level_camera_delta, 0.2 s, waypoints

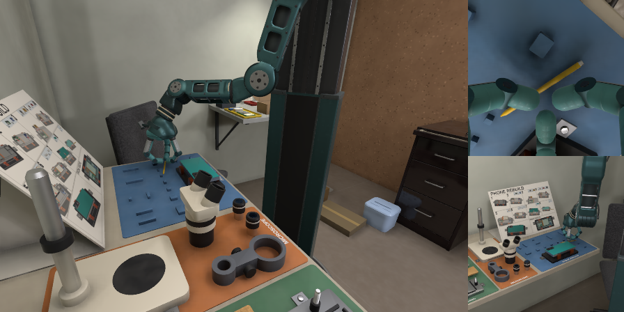R -228 340 753, 0 100 0, 83 0 56, 14, tips 0 -15 137, 13 8 136, -13 7 136. Base. Camera 1160, 1 38 92, 100 -2 0

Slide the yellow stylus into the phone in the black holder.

R500503500500519500501t500500500i500500500m499501500
